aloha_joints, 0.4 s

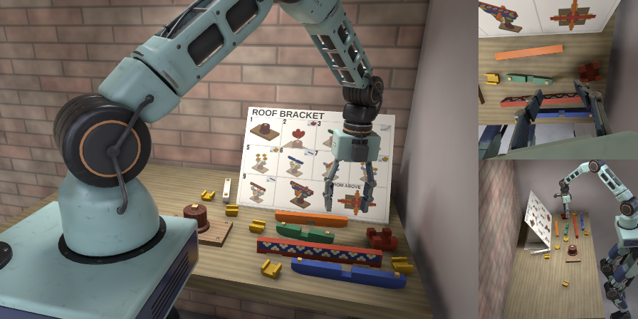R joints 44 47 6 85 -5 49 -49, 461 -360 121, -1 2 -100, 21 -98 -2, 77. Torso joints 374. Base. Camera -363 -284 524, 91 22 -35, 24 -97 0
[0.765, 0.818, 0.100, 1.491, -0.087, 0.860, -0.848, 0.56, 0.374, 0.000, 0.000, 0.000]

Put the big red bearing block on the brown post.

[0.838, 1.018, 0.098, 1.172, -0.095, 0.964, -0.956, 0.56, 0.374, 0.000, 0.000, 0.000]
